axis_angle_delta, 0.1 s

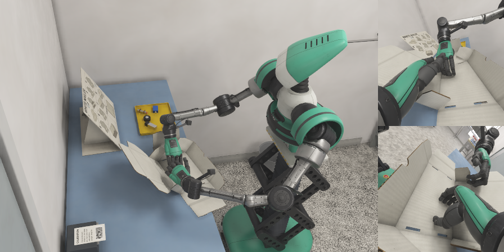R 531 -93 867, 1 0 -100, -11 99 0, 47, tips 15 18 124, 21 80 125, 4 80 125, -13 81 121, -27 83 109. L 531 41 916, -14 -53 -84, -45 79 -42, 0, tips 64 -95 80, 23 -80 105, 5 -84 111, -13 -78 106, -32 -69 91. Base. Camera 815 1210 2150, -20 -76 -62, -97 23 3

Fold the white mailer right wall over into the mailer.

right position: -0.1 -0.2 -1.0; rotation: -0.10 0.75 -0.65 0.4; gripper: 5.1; thumb: 0.0 -0.3 0.1; index: 0.0 0.0 0.0; middle: 0.0 -0.1 0.0; ring: 0.0 0.0 0.0; little: 0.0 0.0 0.0
left position: 0.0 -0.6 -2.3; rotation: 0.13 0.57 -0.81 1.2; gripper: 0.0; thumb: 0.0 0.0 0.0; index: 0.0 0.1 0.0; middle: 0.0 0.0 0.0; ring: 0.0 0.0 0.0; little: 0.0 0.0 0.0
base: 0.0 0.0 0.0
